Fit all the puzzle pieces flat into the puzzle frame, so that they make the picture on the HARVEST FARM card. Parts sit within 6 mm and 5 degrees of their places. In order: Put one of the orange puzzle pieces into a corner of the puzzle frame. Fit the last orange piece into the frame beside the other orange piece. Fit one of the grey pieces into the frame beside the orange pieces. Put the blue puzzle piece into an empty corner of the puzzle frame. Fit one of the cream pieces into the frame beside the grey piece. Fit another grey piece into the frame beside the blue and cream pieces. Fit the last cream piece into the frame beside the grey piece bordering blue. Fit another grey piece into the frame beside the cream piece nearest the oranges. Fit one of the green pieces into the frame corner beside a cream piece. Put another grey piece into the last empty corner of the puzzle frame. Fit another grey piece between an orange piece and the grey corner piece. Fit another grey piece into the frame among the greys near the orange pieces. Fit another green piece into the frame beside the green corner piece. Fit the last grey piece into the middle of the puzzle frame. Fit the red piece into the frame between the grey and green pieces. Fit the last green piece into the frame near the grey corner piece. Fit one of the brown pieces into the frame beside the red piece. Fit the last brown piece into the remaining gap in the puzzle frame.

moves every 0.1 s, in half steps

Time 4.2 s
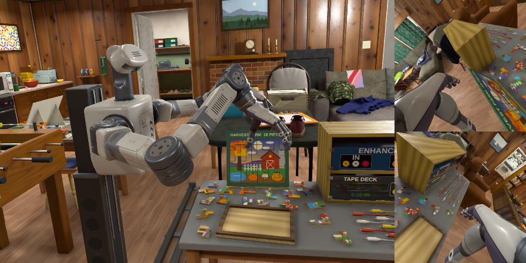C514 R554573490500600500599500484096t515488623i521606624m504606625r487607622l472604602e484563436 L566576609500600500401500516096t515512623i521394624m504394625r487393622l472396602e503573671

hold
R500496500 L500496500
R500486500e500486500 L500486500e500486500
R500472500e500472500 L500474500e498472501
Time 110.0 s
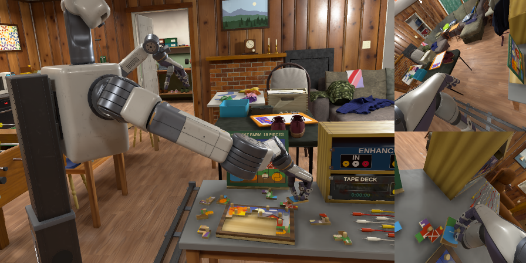C514 R589633521501600500599499512003t515536624i524555625m506554626r490542559l478541554e530565440 L475538629500600500419500441096t515512623i521394624m504394625r487393622l472396602e387535629

R418502467501460502500i499497499e489482415
R419502466501460502500e489476421
R416502466501462502500e485476426
R416500466500462500500
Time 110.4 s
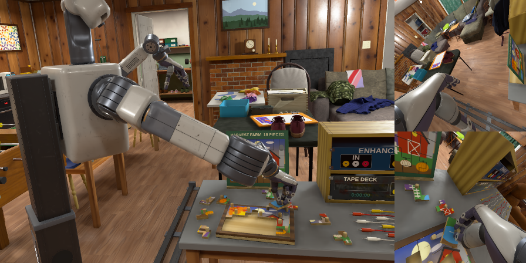C514 R569633513501600501591499543003t515536624i524555625m507554626r490542558l478541553e527561424 L475538629500600500419500441096t515512623i521394624m504394625r487393622l472396602e387535629

R419500466500460500500t499507498
R419500466501460502500
R418502464501462502500t499508498
R418502467500462500500
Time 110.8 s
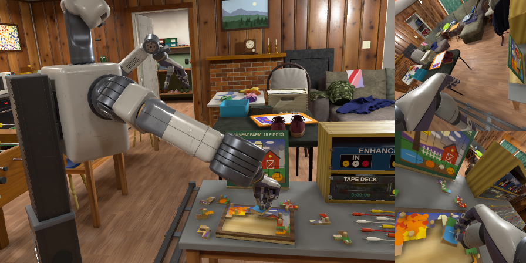C514 R552633506500600502575498566003t515536625i524555625m507554626r490542558l478541553e522556411 L475538629500600500419500441096t515512623i521394624m504394625r487393622l472396602e387535629

R419500469500460500500
R419500466500460500500t499507498
R421500464501462502500t499506498
R429502471501464502500i499498499m500497499r500500501l501500501
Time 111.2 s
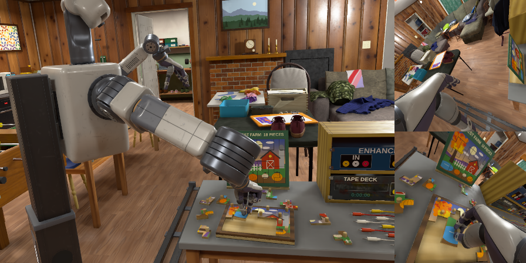C514 R537633500501600502556498583003t515537625i524555625m507554626r490542558l478541553e518550402 L475538629500600500419500441096t515512623i521394624m504394625r487393622l472396602e387535629

R441502476500468500500
R463508484500478500500
R484514493500488500500
R496520498
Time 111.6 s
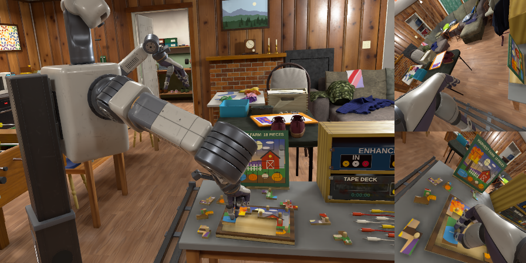C514 R526634495501600502538498592004t515537625i524555625m507554626r490542559l479541554e516547398 L475538629500600500419500441096t515512623i521394624m504394625r487393622l472396602e387535629

R498522501
R500518500
R500512500
hold
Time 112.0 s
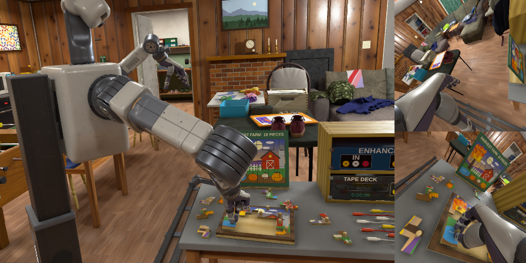C514 R526638495501600502538498592004t515537625i524555625m507554626r490542559l479541554e516549399 L475538629500600500419500441096t515512623i521394624m504394625r487393622l472396602e387535629

hold
hold
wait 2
R502498499
hold
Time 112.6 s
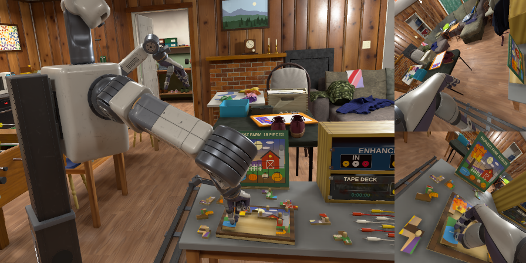C514 R526638495501600502538498592004t515537625i524555625m507554626r490542559l479541554e516549399 L475538629500600500419500441096t515512623i521394624m504394625r487393622l472396602e387535629

hold
hold
R498500501499504498500
R498500501499506496500
R498500501498508494500e501506504
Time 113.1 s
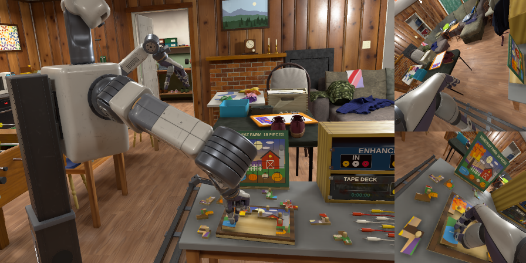C514 R526638495502600502540498592004t515537625i524555625m507554626r490542559l479541554e516550399 L475538629500600500419500441096t515512623i521394624m504394625r487393622l472396602e387535629

R497502500498508494500
R498504501
R500508500502502499500
R500510500
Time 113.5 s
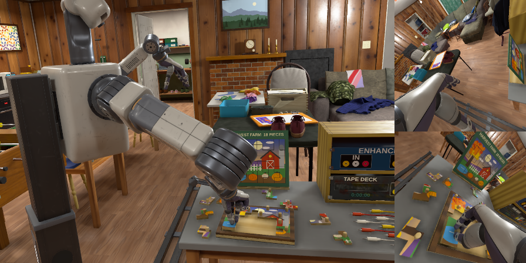C514 R526639495505600501543497590004t515537625i524555625m507554626r490542559l479541554e516551400 L475538629500600500419500441096t515512623i521394624m504394625r487393622l472396602e387535629

R499510498
R496508498
R495506497
R495506497
